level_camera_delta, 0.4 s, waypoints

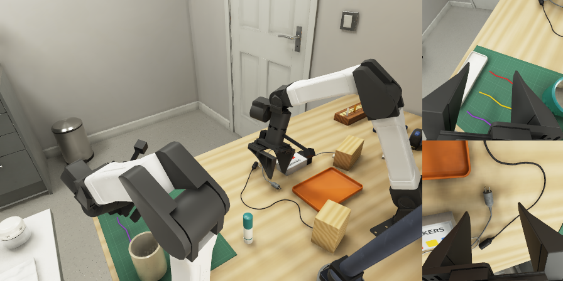R 169 587 701, -24 95 -17, -70 -29 -65, 75. L -192 466 577, 27 53 80, 72 43 -54, 68. Camera 644, -4 54 84, 100 8 0

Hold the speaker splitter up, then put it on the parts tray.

R527476533491552488500 L562516581480544517500
